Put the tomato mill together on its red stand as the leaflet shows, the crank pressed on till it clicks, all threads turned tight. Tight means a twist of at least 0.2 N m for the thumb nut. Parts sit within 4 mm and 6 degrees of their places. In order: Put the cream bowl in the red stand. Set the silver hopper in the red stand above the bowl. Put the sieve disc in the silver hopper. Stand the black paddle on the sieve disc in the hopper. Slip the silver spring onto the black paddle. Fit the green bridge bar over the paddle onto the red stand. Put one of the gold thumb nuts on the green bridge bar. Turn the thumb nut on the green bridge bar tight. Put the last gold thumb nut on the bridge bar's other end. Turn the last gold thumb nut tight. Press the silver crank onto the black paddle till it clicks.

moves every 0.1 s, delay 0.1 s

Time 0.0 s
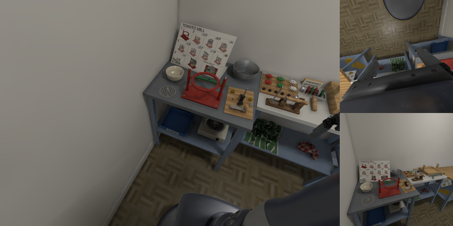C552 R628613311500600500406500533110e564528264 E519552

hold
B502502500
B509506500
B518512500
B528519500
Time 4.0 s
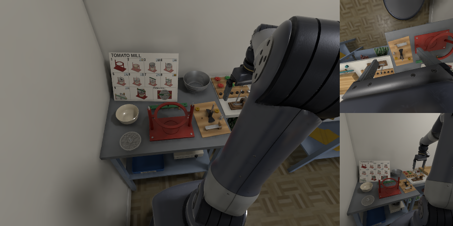C551 R570613366500600500402500480110e540528292 E488551

R484505504
R472508507
R461511509500501500500
R453515511
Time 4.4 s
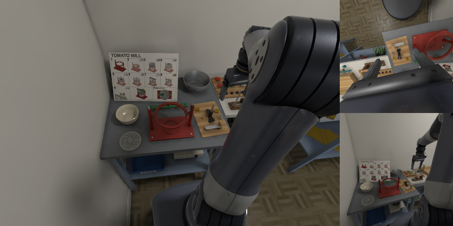C551 R561616368501600500402501480082e537528294 E488551

R448517512
R446517513500501501500
R446516513
R447516513500501500500
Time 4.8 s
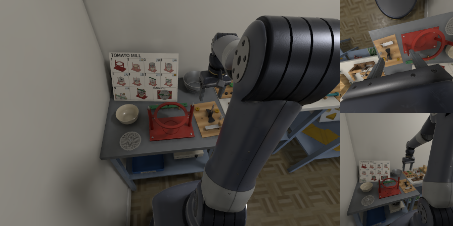C551 R539623374501600500402500482072e533529299 E488551

R445517513500501500500
R446517513501501501500
R447517513501501501500
R447517513500502501500
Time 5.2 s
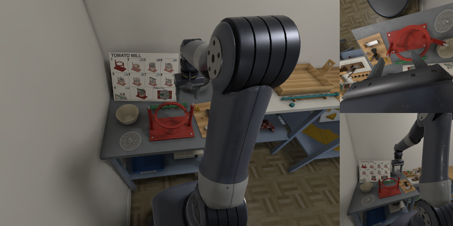C551 R515631380501600500401501483072e525533308 E488551

R447516513
R448517513
R447518513501501501500
R447519513
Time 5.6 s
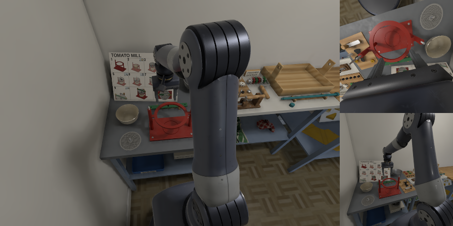C551 R492638386501600500401501485072e514540319 E488551

R448519513500501501500
R448521513500502500500
R450522512
R451523512501501501500
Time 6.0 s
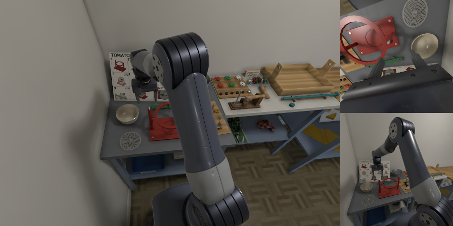C551 R469647392501600499401501487072e501551328 E488551

R451525512
R453529511500501501500
R457532510
R466534508
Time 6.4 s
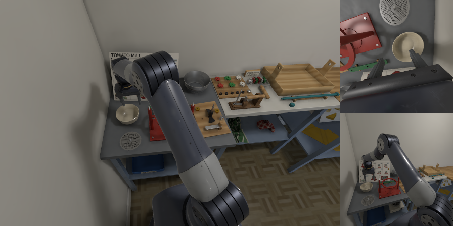C551 R447660398501600499401500489072e488568336 E488551

R476533506
R487527503
R496518501
R501509500
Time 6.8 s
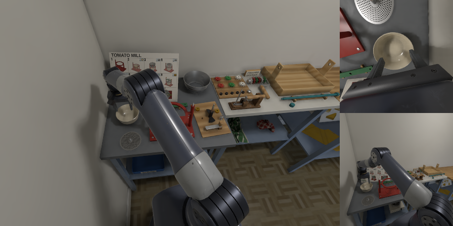C551 R437673400500600500401500489072e483579339 E488551

hold
hold
hold
hold
hold
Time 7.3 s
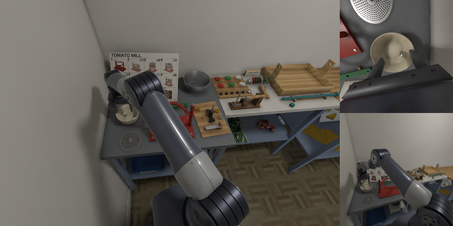C551 R438674400500600500401500489072e482580339 E488551

R502498499
hold
R502498499
hold
hold
